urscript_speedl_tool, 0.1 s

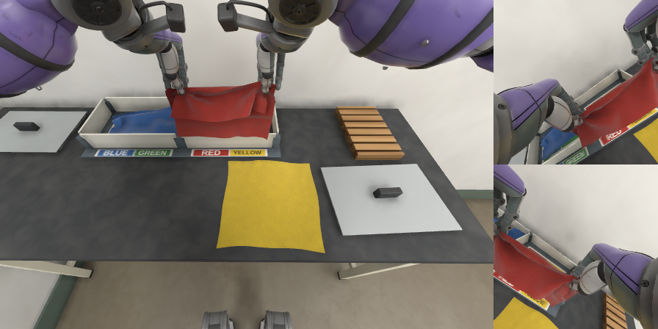R 39 230 370, 0 100 5, -5 -5 100, 0, tips 16 41 124, 21 52 126, 4 50 125, -13 47 122. L -140 230 367, 0 100 5, -4 5 -100, 0, tips 16 -40 123, 22 -52 126, 7 -52 125, -12 -47 122. Base. Head 0 54. Camera 471, 0 81 58, 100 0 0

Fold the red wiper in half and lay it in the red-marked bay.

speedl(in_tool([0.003, 0.082, 0.010, 0.00, 0.00, 0.00]), a=5) # right
rq_move(255) # right
set_thumb([0.000, 0.000, 0.000]) # right
set_index([0.000, 0.000, 0.000]) # right
set_middle([0.000, 0.000, 0.000]) # right
set_ring([0.000, 0.000, 0.000]) # right
speedl(in_tool([-0.004, -0.080, 0.010, 0.00, 0.00, 0.00]), a=5) # left
rq_move(255) # left
set_thumb([0.000, 0.000, 0.000]) # left
set_index([0.000, 0.000, 0.000]) # left
set_middle([0.000, 0.000, 0.000]) # left
set_ring([0.000, 0.000, 0.000]) # left
set_base([0.000, 0.000, 0.00])
set_head([0.00, 0.00])
